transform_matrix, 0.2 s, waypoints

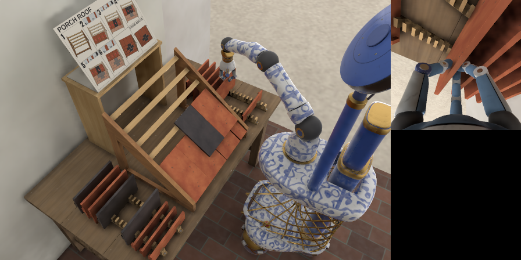R 603 -288 847, 0 -7 -100, 100 -2 0, 4, tips 0 -15 146, 3 5 145, -7 6 143. Base. Camera -30 1040 2173, 34 -53 -78, -85 -53 -1
matrix: 0.016 1.000 -0.004 0.603 0.997 -0.016 -0.072 -0.288 -0.072 -0.003 -0.997 0.847; gripper: 0.004; thumb: 0.000 -0.015 0.146; index: 0.003 0.005 0.145; middle: -0.007 0.006 0.143
base: 0.000 0.000 0.000

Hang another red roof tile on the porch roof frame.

matrix: 0.013 1.000 -0.010 0.602 0.930 -0.016 -0.366 -0.285 -0.367 -0.004 -0.930 0.879; gripper: 0.029; thumb: 0.000 0.014 0.126; index: -0.026 -0.016 0.114; middle: 0.021 -0.012 0.118
base: 0.000 0.001 0.000
